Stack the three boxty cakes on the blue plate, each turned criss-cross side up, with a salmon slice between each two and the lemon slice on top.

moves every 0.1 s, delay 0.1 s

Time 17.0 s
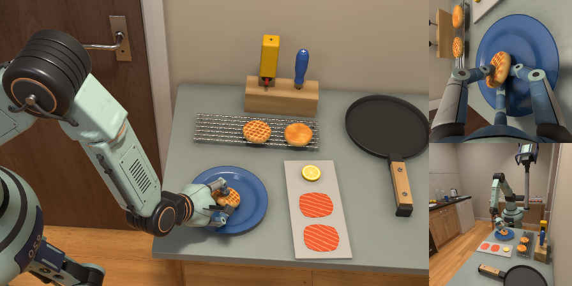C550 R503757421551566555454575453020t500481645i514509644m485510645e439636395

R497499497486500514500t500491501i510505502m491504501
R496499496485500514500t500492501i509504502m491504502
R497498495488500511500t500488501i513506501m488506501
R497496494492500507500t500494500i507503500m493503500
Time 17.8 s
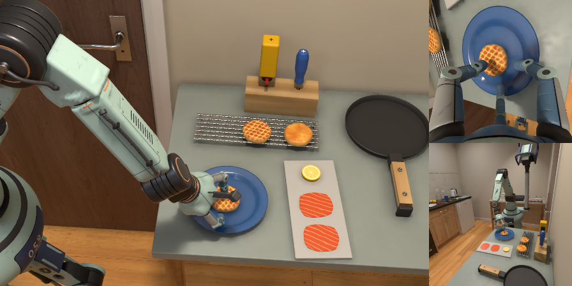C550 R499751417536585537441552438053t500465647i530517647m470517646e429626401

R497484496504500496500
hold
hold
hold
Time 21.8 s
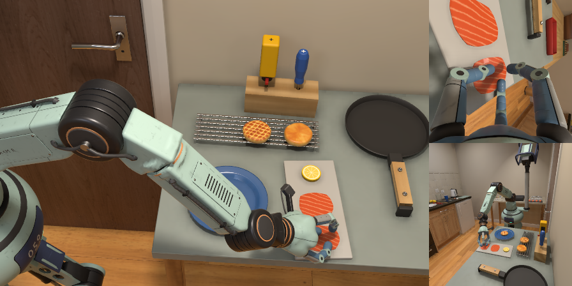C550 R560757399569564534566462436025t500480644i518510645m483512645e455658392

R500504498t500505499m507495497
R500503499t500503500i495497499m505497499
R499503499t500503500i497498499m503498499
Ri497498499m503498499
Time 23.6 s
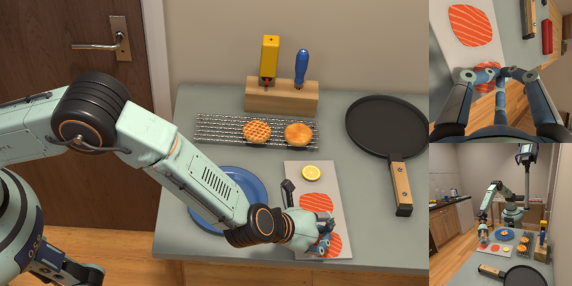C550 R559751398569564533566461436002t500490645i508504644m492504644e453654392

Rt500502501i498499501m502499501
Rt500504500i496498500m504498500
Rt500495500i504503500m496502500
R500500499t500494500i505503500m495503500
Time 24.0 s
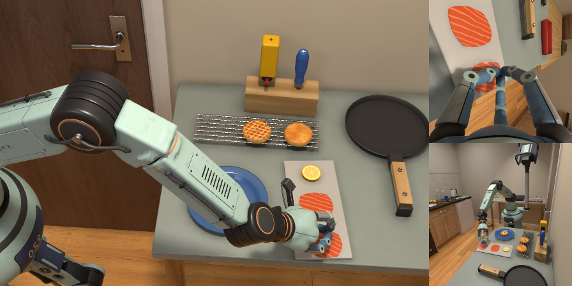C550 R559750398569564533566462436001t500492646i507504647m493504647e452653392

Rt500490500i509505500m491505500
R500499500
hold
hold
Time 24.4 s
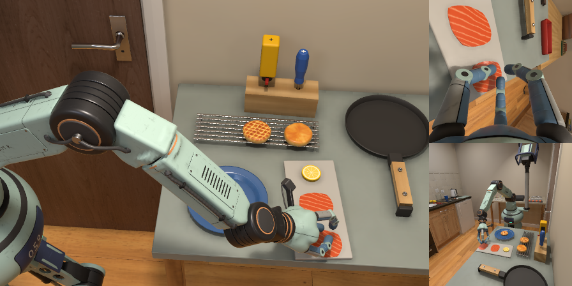C550 R559750398569564534566462436019t500482646i515509647m485509647e452653392

Rt500495500i504503500m496502500
Rm496502500
Ri503502500
Rt500499500
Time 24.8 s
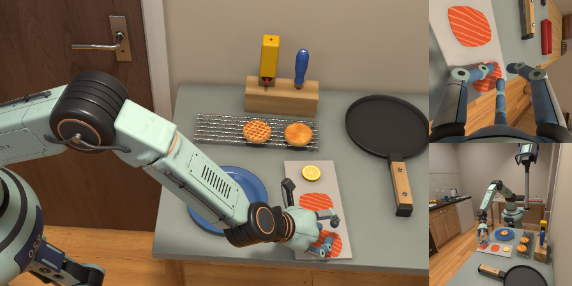C550 R559750398569564534566462436028t500477646i519511647m481511647e452653392

Rt500496500i504502500m496503500
Ri504502500m496502500
hold
hold
R500499500t500495500i504502500m496502500
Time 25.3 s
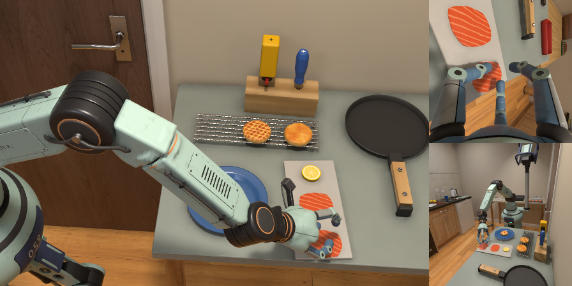C550 R559750398569564534566462436037t500473646i523513647m477513647e452653392

R500497501
R500494501i504502500m496502500
R500490500
R500490500
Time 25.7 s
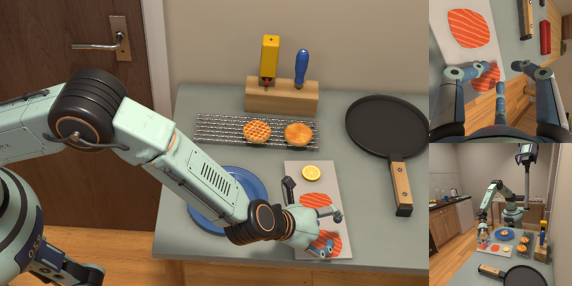C550 R559748398569564533566462436045t500469646i526515647m473515647e452652392

R500495500
hold
hold
R502498498500503500500t500501500i499500500m501500500
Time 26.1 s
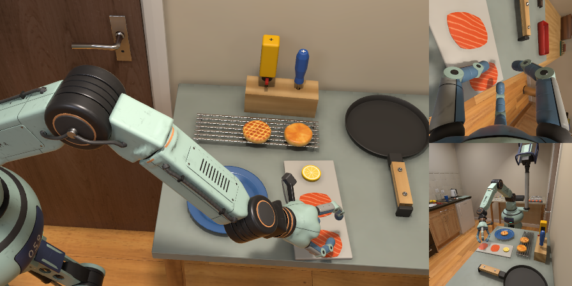C550 R559746398569564533566462436047t500469646i527516647m472516647e451651392

R504496497500507500500i498499499m502499499
R504499496500509500500t500504499i494497498m506497498
R504505495500509500500t500499500i499499500m501500500
R503512495500508500500t500503499i496498499m504498499
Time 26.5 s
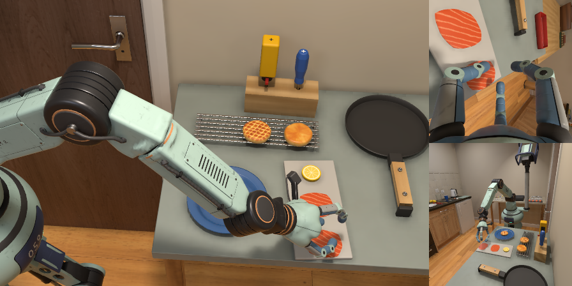C550 R561746396572564526560462430041t500471646i524514646m475514646e450650393

R501516497500505501500t500499501i501501501m499501501
R500514499500502500500t500503499i497498499m503498499
R500510500499501500500t500500501i502501501m499501501
R500505500
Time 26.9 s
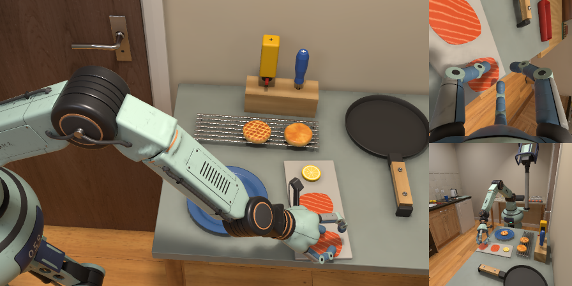C550 R562752395573564522555462426039t500472646i523514646m477514646e452652394

R500501500500500500500m498501501
hold
hold
R500503500
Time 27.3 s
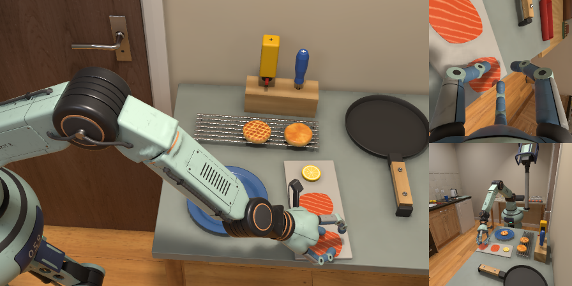C550 R562752395573565521555462426041t500471647i525515647m475514647e453653394

R500506500
R500508500
R499509501
R499508501500500499500
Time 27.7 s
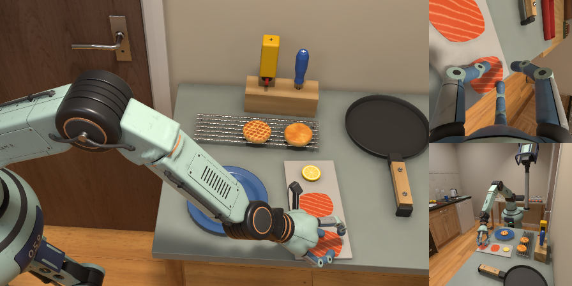C550 R562755395573565521555462426041t500471647i525515647m475514647e453654394

R500506500t500501500i499499500m501499500
R500507499t500503499i494497498m505496498
R500507499
R500507498i495497498m504496498
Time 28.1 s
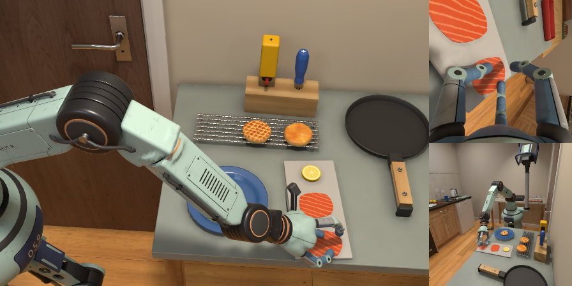C550 R561756395574563522555461426035t500476645i523513646m478514646e454655394

R500506498
Rt500499501m501498500
Ri499499500
Rt500499501
Rm501498500
hold
Rt500501501i497498499m503496499
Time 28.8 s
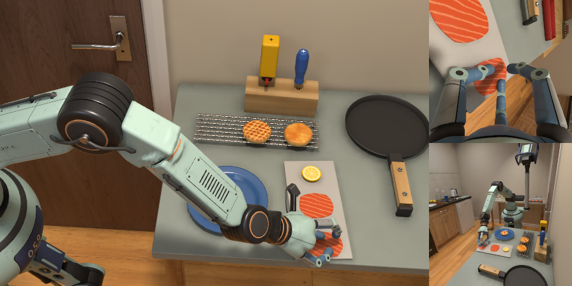C550 R561757395574563522555462426026t500479644i519511645m482512645e454656394

R500505498t500505499i492495497m508494497
R500506498t500506499i490494496m509493496
Rt500505499i491495496m508494496
R500504499t500503500i494497498m506496498
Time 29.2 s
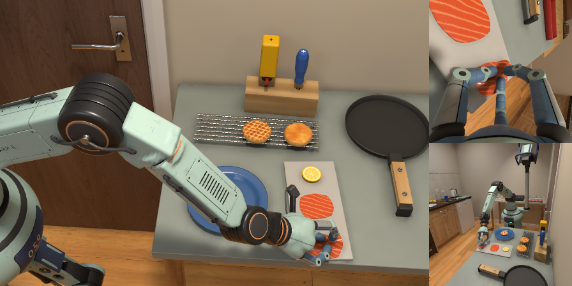C550 R561758395574564522555462426008t500487642i510505641m490506642e454656394

R500504498t500503500i496498499
R499504498m503498499
R499504498t500502500i497498499m503497499
R499504499500500501500t500502500i497498499m504497498
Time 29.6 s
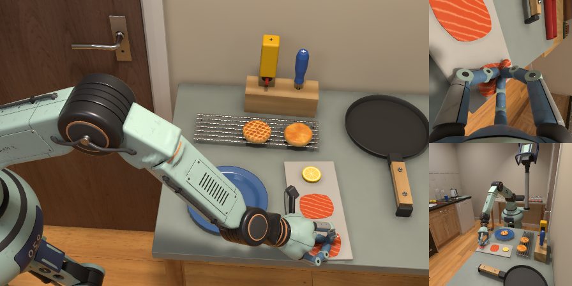C550 R560758395574564522555461426002t500490642i507504641m493505641e454656393

Rm504497499
Rt500502500i497498499m504496498
hold
R500503498t500503500i496497499m504495498
R500502498m505495498
R500501499
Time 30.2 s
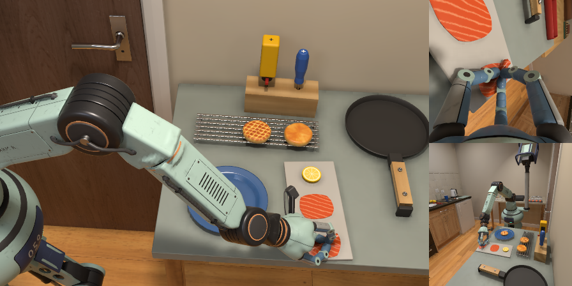C550 R560758395574564522555462426001t500490643i506504641m493506642e454656393

R500500499t500504499i496497498m506495497
R500497499t500505498i496497498m507494496
R500491499
R500480500t500506498i495497498
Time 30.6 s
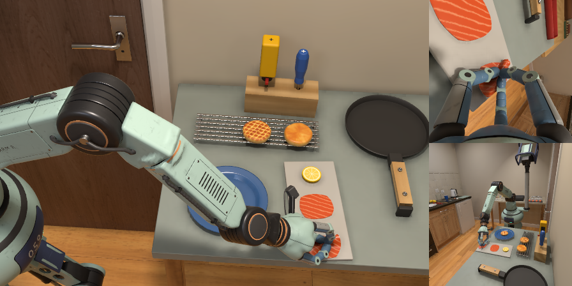C550 R560757394573564522555462426000t500490644i505503642m494506643e454655393

R500474500
R500474500
R499480500t500507497i495497497m508494495
R499489500
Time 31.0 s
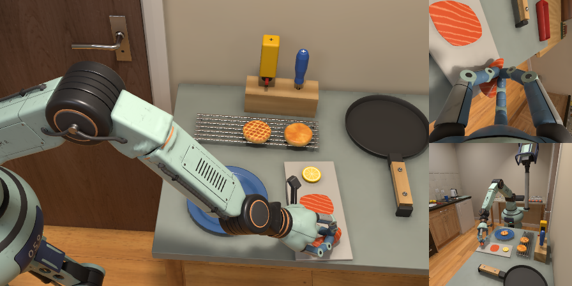C550 R560746394574564522555462426000t500490645i504502642m493506644e449648394

R500497500
Rm508493495
hold
Ri494497497
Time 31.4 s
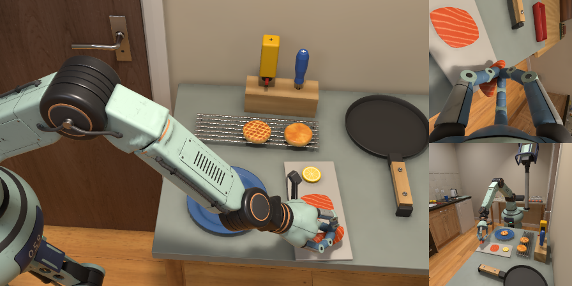C550 R560745394574564522555462426000t500491645i504502642m494506644e449648394

hold
hold
Rt500508497m509493495
Rt500508496
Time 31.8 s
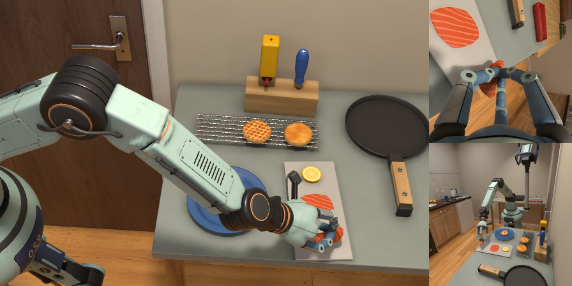C550 R560745394574564522555462426000t500490645i504502643m494506644e449648394

R499500501i494497496
R495498503500499500500t500508496i493496496
R488495508500497500500
R476491514500494500500
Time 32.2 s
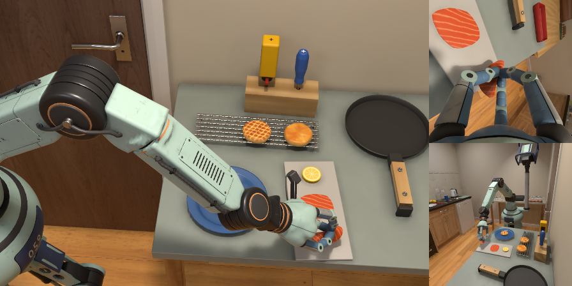C550 R559744395573564522556462426000t500491645i504502643m494506644e449647395

R465487521500491500500m510492494
R456485526500488500500t500509496
R449485530500487500500
R445487532500486501500
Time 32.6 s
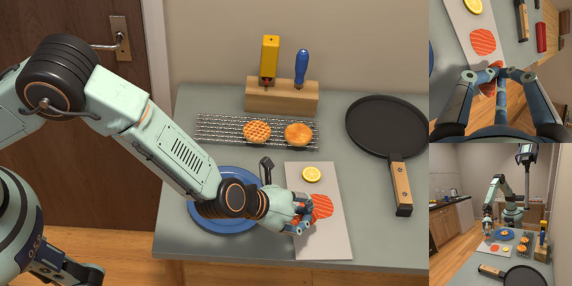C550 R545739404571564531564461434000t500490645i504502643m494506645e441637396

R445489532500485501500
R445492533500485501500
R446495532500486501500t500509495
R451501529501487501500
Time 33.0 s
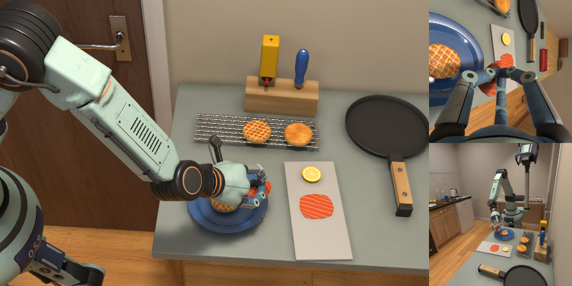C550 R520734418563564544576461448000t500491646i504502643m494506645e428625400

R458508525501488501500
R470515518500491500500
R482517511500494500500
R491516505
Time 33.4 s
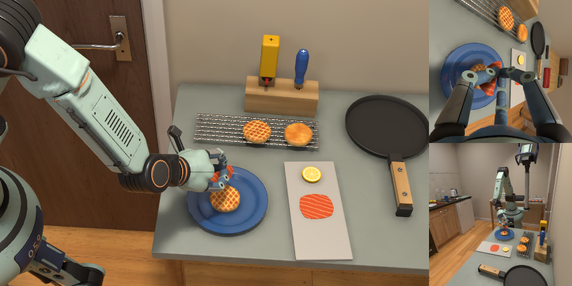C550 R502736428555564553583461461000t500491646i504501643m494506645e423622402

R497513501
R500507500
hold
hold
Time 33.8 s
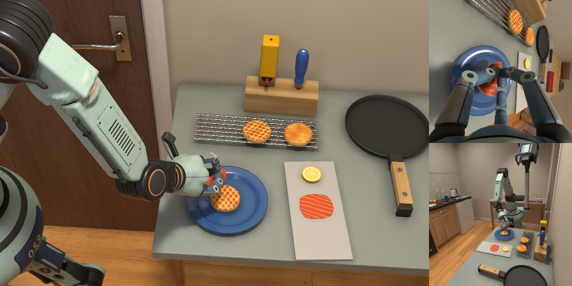C550 R500742430553564555584461463000t500491646i504501643m494506645e427624401

hold
R502504498
R504509496
R507514493
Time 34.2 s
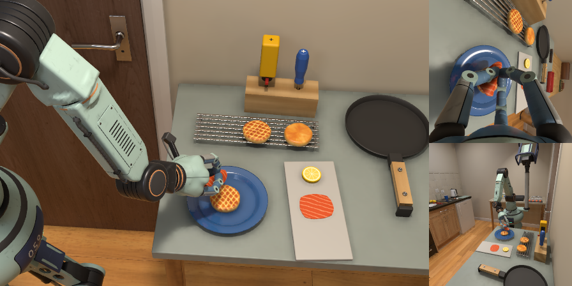C550 R500742429553564555585461463000t500491646i504501643m494506645e428625401

R508516491500500501500
R508515492
R507512493
R506510493
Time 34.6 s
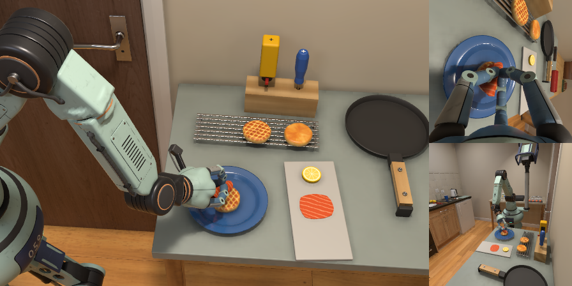C550 R503749426553564555585462463000t500491646i504501643m494506645e434630399

R505508495i493497496
R503504498t500506497i496499498m507493496
R502500500t500498500i504503502m498498500
R501498501t500493501i510506504m493502502
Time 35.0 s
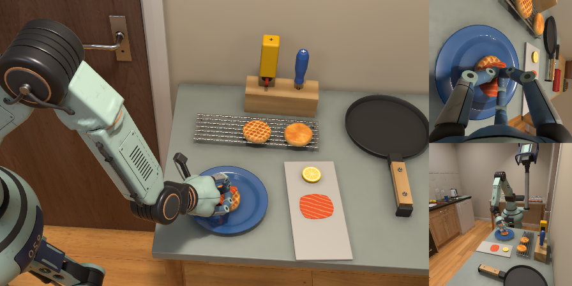C550 R505752424553564555585462463000t500491646i504501643m494506645e437633397

R501498501t500492501i511507504m491503502
R501498501t500490501i511507502m489505501
R501497501t500495500i506504500m494503500
R501495501t500492500i508505500m492504500
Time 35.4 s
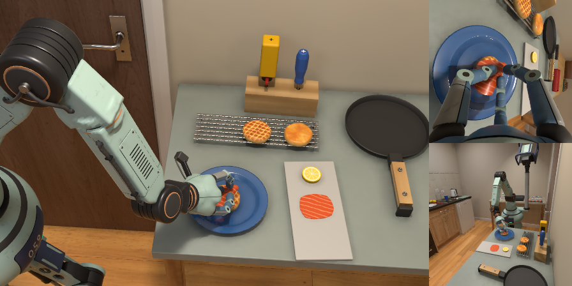C550 R506751424553564555585462463017t500483647i514507647m486508647e436632398

R501492501t500496500i505503500m495503500
R502482500t500492500i507505500m493504500
R503472499t500495500i505503500
R502472499t500495500i505503500m495502500
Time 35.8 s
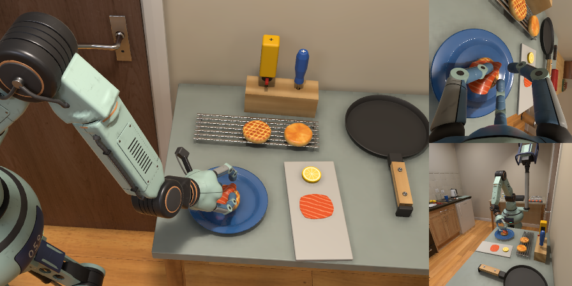C550 R507747425553564555585462463032t500476647i521512646m479512646e433630398

R501479499
R501489500
hold
R500500500
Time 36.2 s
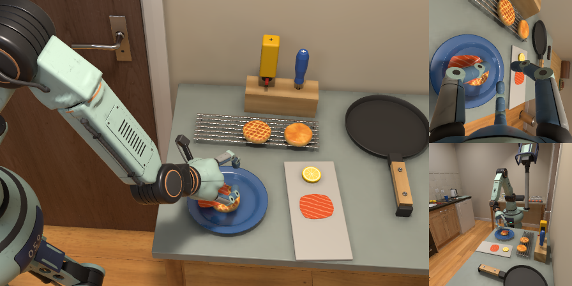C550 R507738424553565555585462463042t500471647i525515646m475514647e427625400

hold
hold
hold
R502502501499495502500t500499500m499501500
R504504502497490504500t500497500i502501500m498502500
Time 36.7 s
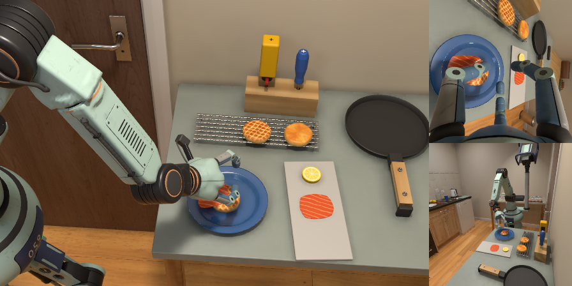C550 R507738425552565556585462464043t500471647i526515646m474514647e427625399

R506507502495484507500
R507511502493479510500t500496500i504502500m497502500
R509513502491475512500i503502500
R509514502491474512500t500497500i503502500m497502500
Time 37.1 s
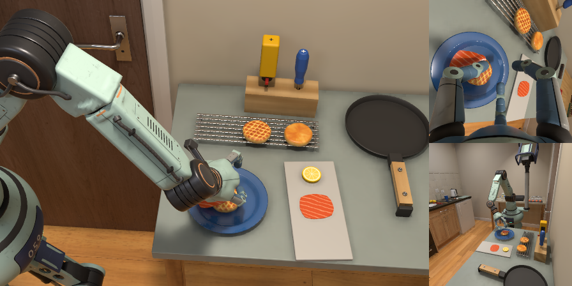C550 R509742426528574561595471492049t500467647i528516646m472516647e433629399

R507517501492478511500m498501500
R504518500493485508500
R501516500496492504500
R500514501
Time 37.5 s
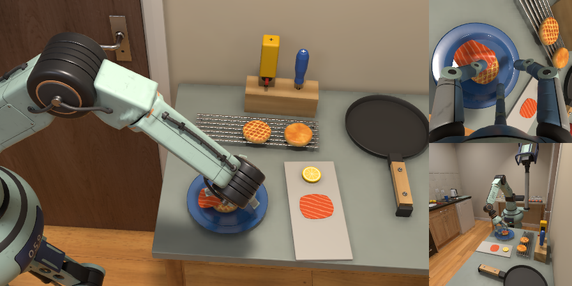C550 R511749426499583556597486522054t500465647i530518646m470518647e445641400

R500510500
R500507500
hold
R500501500
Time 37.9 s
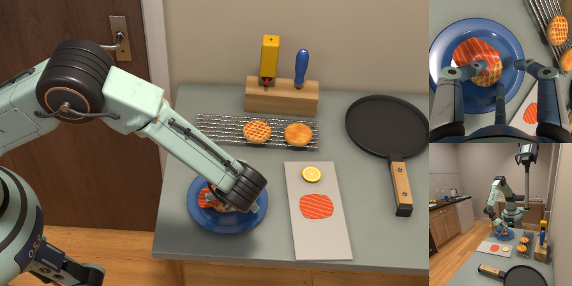C550 R511753426498583556596486523054t500465647i531518646m470518647e447644399

R500501500
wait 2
R501501500t500501500i499500500m501499500
R501501499500500501500t500504499i495497499m505497499
R502501498501500502500t500504500i496498500m504498500
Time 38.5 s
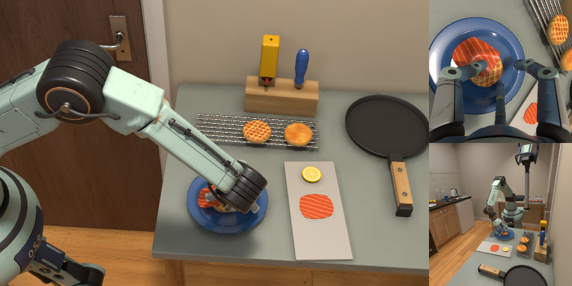C550 R511753426498583556596487523053t500465647i530518646m470517647e447644399

R503502498501500502500i497498499m503498499
R504502498500500502500t500506499i494496498m507496498
R503502498500500503500t500504500i497498500m504498500
R503502498501500503500t500504500
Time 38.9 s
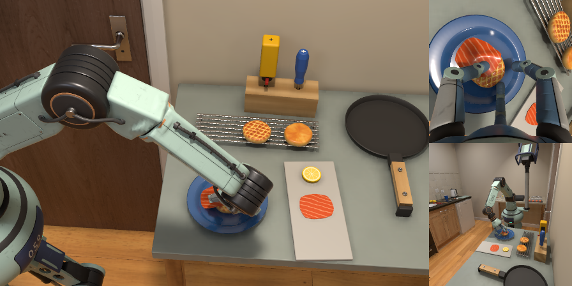C550 R513754425495582556597491523040t500471646i524514645m476514645e449647399

R503502498501500503500t500503501i499499502m502498502
R504501498501500504500t500504500i498499501m503497500
R504502497501500504500t500505500i497498500m504497500
R503502498501500504500t500506500i495498500m505496500
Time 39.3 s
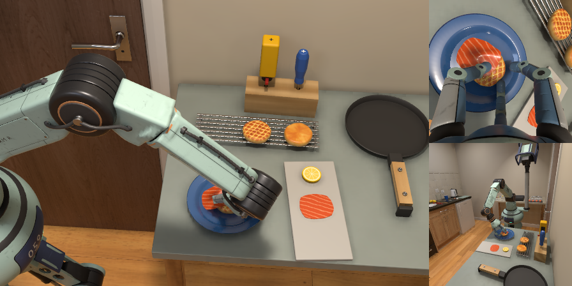C550 R514754424490581558597495523036t500473647i523513647m478513647e451650398

R502501498501500504500t500506500i496498500
Rt500506500i496498500m503497500
R501501500t500503499i497498499m503497499
Rt500507497i493496497m507494496
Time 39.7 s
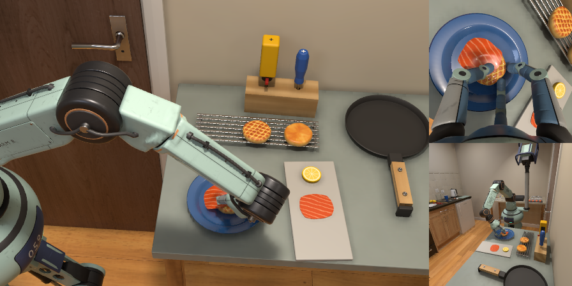C550 R514754424487580558597500523026t500479647i519511647m482512647e453653397

Rt500502499i499499500m501498499
R500501500i500500501
Rt500499501m497500502
Rt500499501
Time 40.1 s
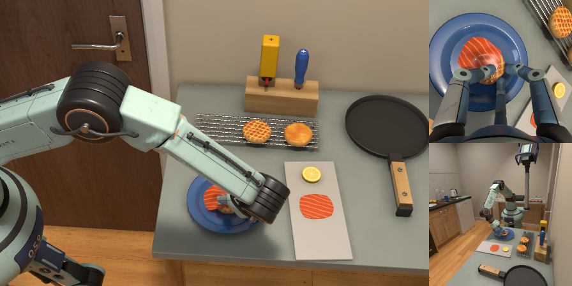C550 R515755424487580558597499523021t500482646i516509646m485510646e453653397

Rt500498501i501501500m497500501
R501500500501500502500
R501498501501500505500t500498501
R500497501501500507500t500494500i504502500m495502500
R499497502501500505500t500498500i501500500m499500500
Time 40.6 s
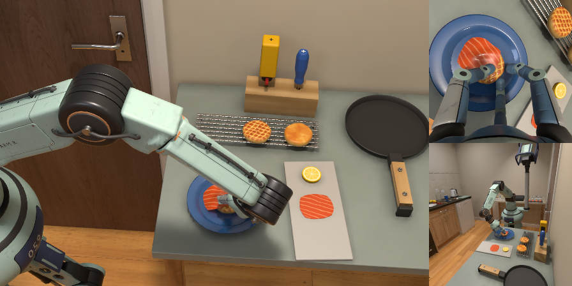C550 R515754424484579559597503523024t500480647i517510646m482510647e454655397

R498497502501500501500t500492499i507504500m494504499
R496497503500500496500t500497500i503502500m498502500
R495497504498500493500t500491500i509505500m492505500
R495498504498500492500
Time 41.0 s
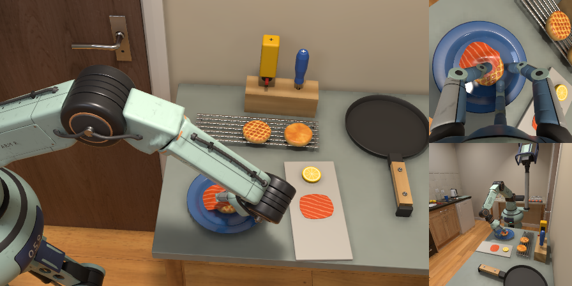C550 R514753425483578560597504523036t500473647i522513646m478513646e454654398

R495500503498500491500
R496502501498500491500t500499500i501501500m499501500
R498503500498500493500t500501500
R500503499499500496500t500502500m501499500
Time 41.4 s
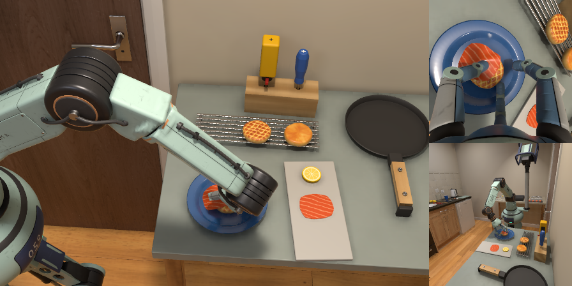C550 R512753426493582557597492523048t500468647i528516647m472516647e449647399

R501502499t500503499i498498499m503498499
R502502498t500506498i493496498m507495498
R504502498500500502500t500505500i496498500m504497500
R504502497501500504500t500505501i496498501m503498501
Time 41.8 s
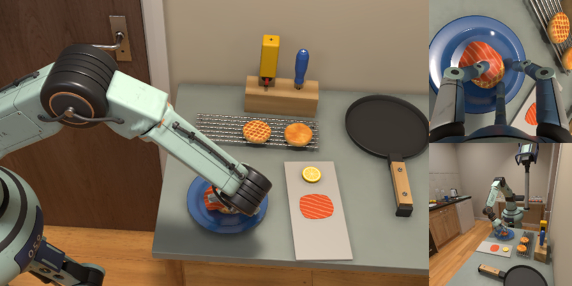C550 R512754425496582557597489523043t500470646i526515646m475515646e449646399

R504502497501500505500t500503501i498499501m503498501
R504502497501500505500t500505500i497498500m504497500
R503502498501500505500t500506500i496497500m504496500
R503502498501500505500t500506500m504496500
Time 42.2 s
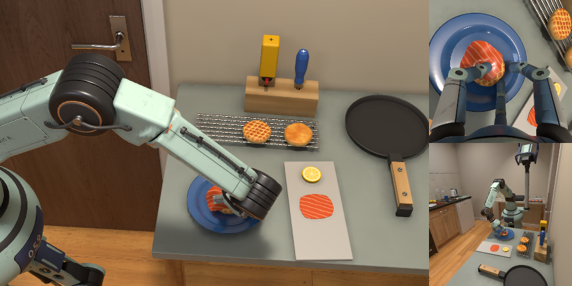C550 R514754424491581557597495523034t500474647i521513646m479513647e451650398

R503501498501500504500t500506499i496498500m504497500
R502499499t500503499i498499499m502498499
R501492500500500499500t500501499i499500500m500499499
R500485501500500497500t500499500i501500500m498500500
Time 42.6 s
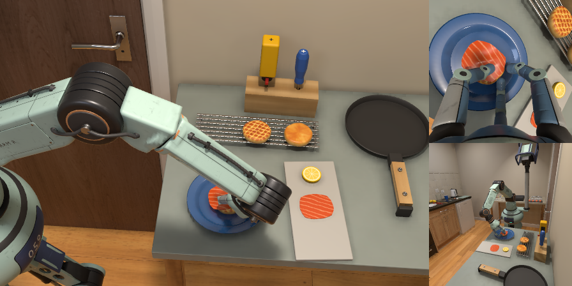C550 R515754423486580558597500523023t500481647i518510646m483510647e453654397

R499481501499500497500t500497500i502501500
R499482501499500497500i501501500
R500487501m499501500
hold
